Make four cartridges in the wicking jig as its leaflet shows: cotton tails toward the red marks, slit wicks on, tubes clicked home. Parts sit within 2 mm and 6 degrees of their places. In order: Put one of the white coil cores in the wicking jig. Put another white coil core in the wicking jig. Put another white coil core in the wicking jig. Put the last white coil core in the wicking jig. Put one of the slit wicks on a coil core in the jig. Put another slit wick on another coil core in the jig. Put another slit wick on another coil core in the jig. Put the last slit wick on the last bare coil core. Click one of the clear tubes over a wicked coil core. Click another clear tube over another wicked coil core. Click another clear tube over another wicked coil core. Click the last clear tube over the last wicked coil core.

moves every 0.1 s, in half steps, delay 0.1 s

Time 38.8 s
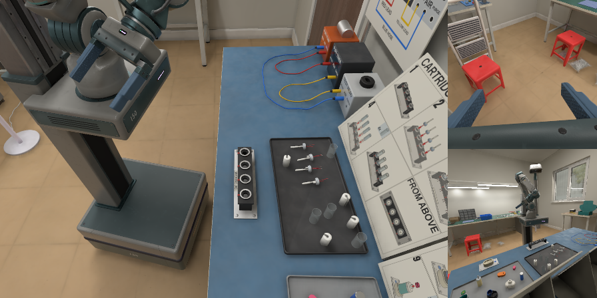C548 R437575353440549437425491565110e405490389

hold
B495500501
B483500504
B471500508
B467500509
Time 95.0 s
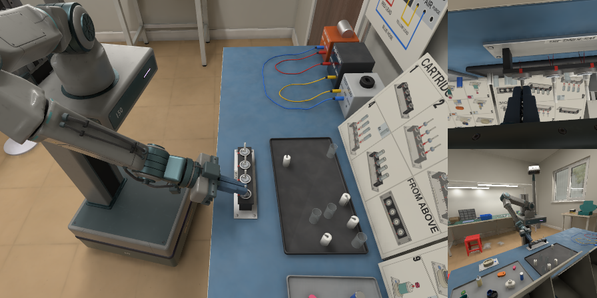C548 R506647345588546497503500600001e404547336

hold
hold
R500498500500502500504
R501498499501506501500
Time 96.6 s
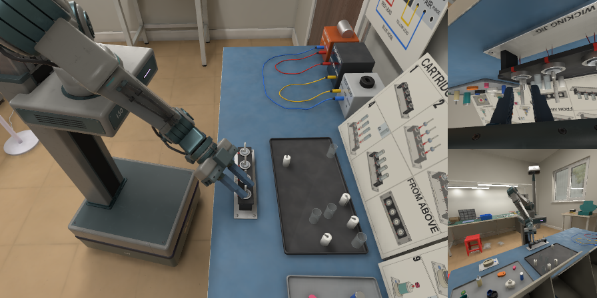C548 R508647344570557456553500585024e431536348

hold
hold
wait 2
R500498500501500501489
R500496500501500501476
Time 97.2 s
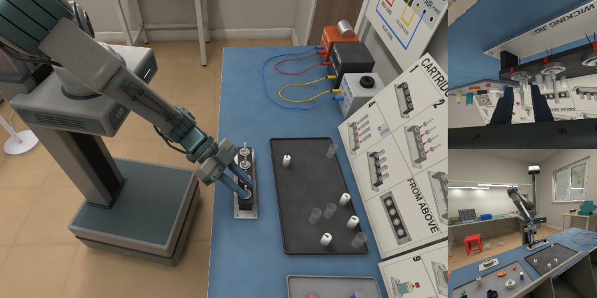C548 R508647344569557455555500584024e432536349

hold
R500498500500498500500
R501498501499484499500
R503498503499468499500
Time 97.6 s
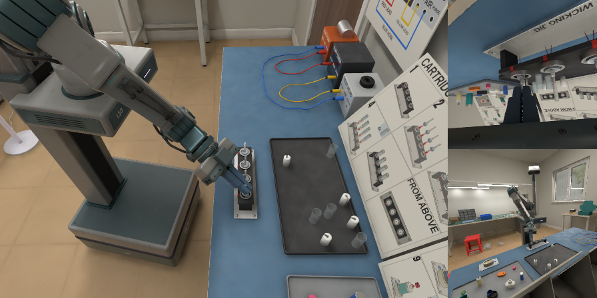C548 R508647344569558456554499584001e431535349

R503498503500448500500
R504498504500432500500e398526453
R504498507499424499500
R502500510500424497500
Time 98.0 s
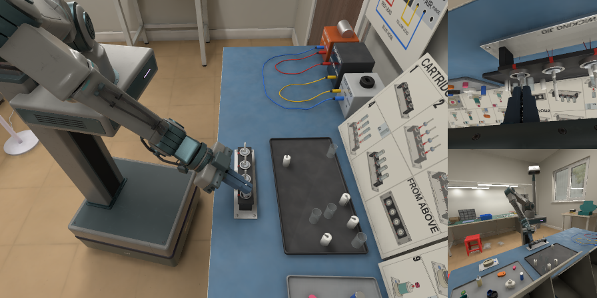C548 R508647345579558481524499597001e418537344

R502500507499436499500
R500500500497452500500e355688459
R500498497497460500500e392690480
R500498497499458499500e441662499
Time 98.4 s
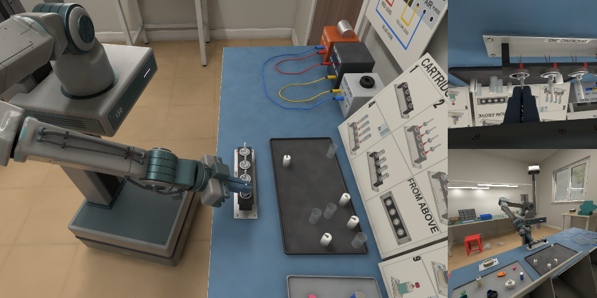C548 R508647347580558517479499598001e389564332

R499498501500444497500e486632506
R496500504501432499500
R495498506501424499500
R496500507500422500500
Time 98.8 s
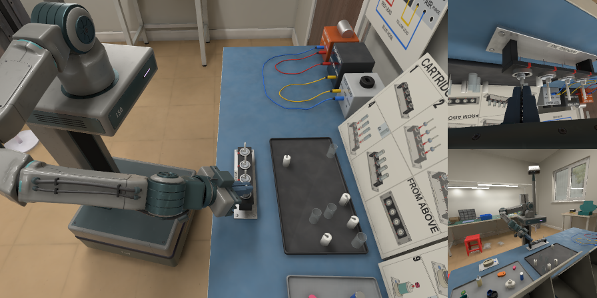C548 R508647347571558541450500587001e384592333

R496500507499422499500
R497502506497422500500
R497502506497422500500e636496516
R499502504497424500500
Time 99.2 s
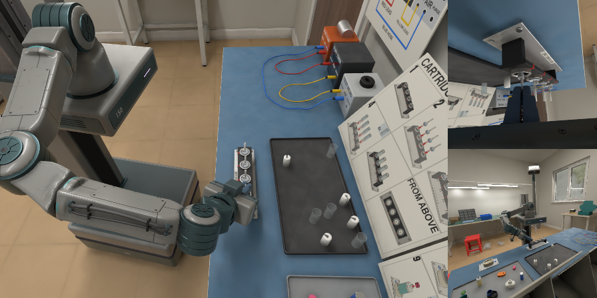C548 R507646347540557572412500548001e405597333

R497502506499430501500
R497502503497440500500
R497502503497458500500
R499500501497474500500
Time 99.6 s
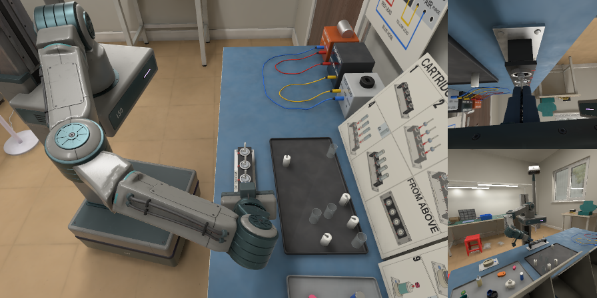C548 R506647348496556583400501495001e431595339

R500500500499486501500
hold
hold
hold
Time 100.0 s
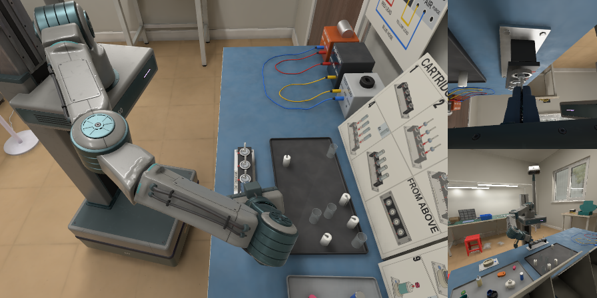C548 R505647348485556581402500482001e439595342

R500500500e499490499
R499502501e496488499
R497502500
R497502500500500500512
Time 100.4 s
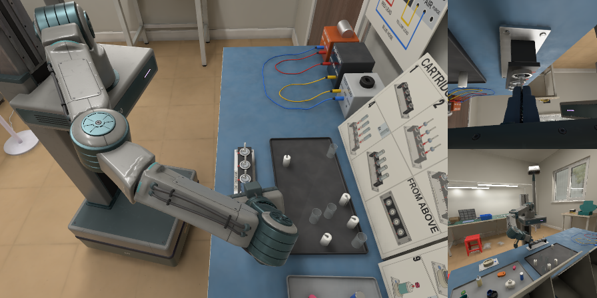C548 R505647348485557581402500482001e439593342

hold
hold
hold
R501496501
R501484501
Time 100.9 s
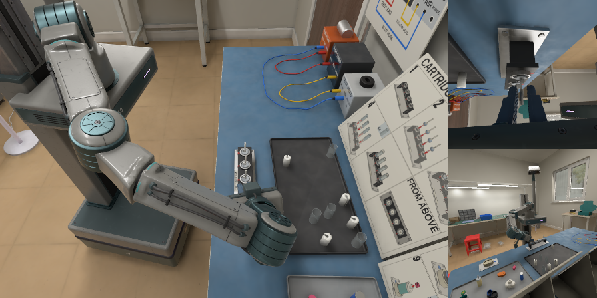C548 R505647348485557581402500482013e439593342

R503468500499502501500
R508458494499512507500
R519456488498524517500
R531472485498542528500
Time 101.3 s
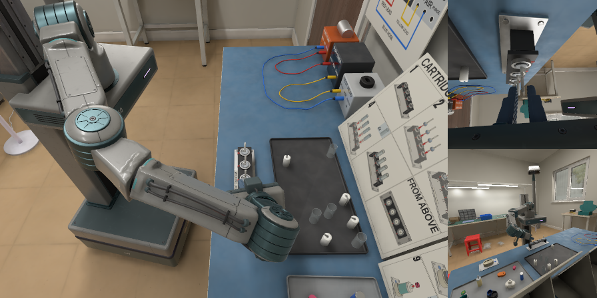C548 R506642348487557581401498485013e438590341

R536488485497556538500
R534500485500564544500
R532502484503566544500
R529502484505566544500e470498485
